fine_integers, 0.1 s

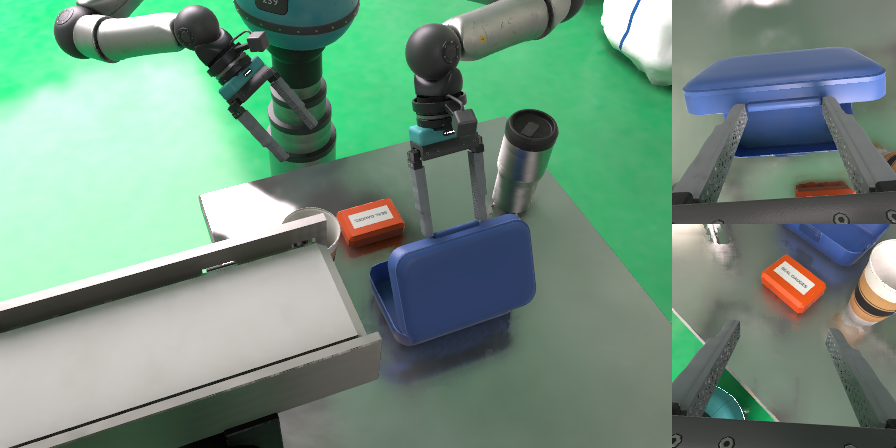R 286 147 129, 6 75 -66, 100 -8 0, 80. L 389 446 178, 35 35 -87, 71 -70 0, 70. Camera 1006 556 883, -59 -27 -76, -42 91 0
28562,14687,12869,-18008,-16516,-8102,8000,38927,44647,17797,-26353,-11037,-7063,7000

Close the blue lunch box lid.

28584,14701,12863,-18019,-16515,-8106,8000,36493,42215,14580,-26215,-11005,-7443,6676
